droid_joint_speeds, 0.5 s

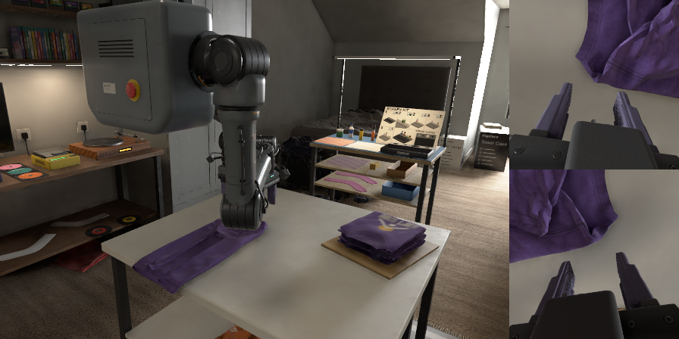R joints -2 2 -26 110 -3 -105 -62, 384 -86 107, 5 -1 -100, 100 1 5, 55. L joints 74 22 -106 100 -70 -20 77, 395 82 97, 3 0 -100, -100 -1 -3, 55. Torso joints 535. Base. Camera -566 -750 577, 76 58 -29, 61 -80 1

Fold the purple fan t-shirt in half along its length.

[0.20, -0.24, 0.21, -0.52, 0.00, -0.10, -0.18, 0.42, -0.05, -0.14, -0.03, -0.46, 0.02, 0.41, -0.28, 0.42, 0.001, 0.000, 0.000, 0.000]
